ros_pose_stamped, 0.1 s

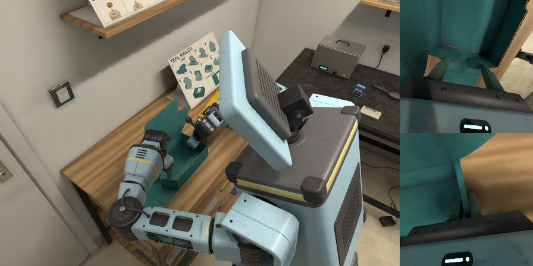R 541 -138 830, 47 -9 -88, 3 -99 11, 15. L 510 102 887, -1 -1 -100, -100 -1 1, 74. Base. Camera 0 549 1802, 40 -57 -72, -81 -59 1
right_pose: {position: {x: 0.5409, y: -0.1380, z: 0.8297}, orientation: {x: 0.969, y: 0.029, z: 0.239, w: 0.052}}
right_gripper: {position: 0.0152}
left_pose: {position: {x: 0.5097, y: 0.1020, z: 0.8866}, orientation: {x: 0.711, y: -0.703, z: 0.003, w: 0.007}}
left_gripper: {position: 0.0745}
base: {forward: 0.0000, left: 0.0000, turn_left: 0.000}

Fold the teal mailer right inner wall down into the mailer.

right_pose: {position: {x: 0.5424, y: -0.1396, z: 0.8091}, orientation: {x: 0.968, y: 0.027, z: 0.239, w: 0.072}}
right_gripper: {position: 0.0118}
left_pose: {position: {x: 0.5093, y: 0.1036, z: 0.8733}, orientation: {x: 0.710, y: -0.704, z: -0.001, w: 0.006}}
left_gripper: {position: 0.0751}
